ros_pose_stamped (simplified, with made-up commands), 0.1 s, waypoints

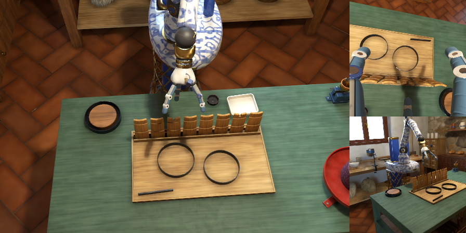R 532 -31 305, 57 -9 -82, -34 -93 -14, 142, tips 0 -82 147, 71 41 147, -71 41 147. Base. Camera 1311 -118 1442, -54 4 -84, 8 100 0
pose: {position: {x: 0.5322, y: -0.0311, z: 0.3054}, orientation: {x: -0.935, y: 0.188, z: -0.300, w: 0.013}}
gripper: {position: 0.1421}
thumb: {thumb_x: 0.0000, thumb_y: -0.0819, thumb_z: 0.1466}
index: {index_x: 0.0708, index_y: 0.0409, index_z: 0.1467}
middle: {middle_x: -0.0708, middle_y: 0.0409, middle_z: 0.1467}
base: {forward: 0.0000, left: 0.0000, turn_left: 0.000}

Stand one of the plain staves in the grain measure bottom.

pose: {position: {x: 0.4983, y: -0.0823, z: 0.2715}, orientation: {x: -0.950, y: 0.209, z: -0.182, w: -0.146}}
thumb: {thumb_x: 0.0000, thumb_y: -0.0818, thumb_z: 0.1467}
index: {index_x: 0.0707, index_y: 0.0408, index_z: 0.1467}
middle: {middle_x: -0.0707, middle_y: 0.0408, middle_z: 0.1467}
base: {forward: 0.0004, left: 0.0008, turn_left: 0.000}
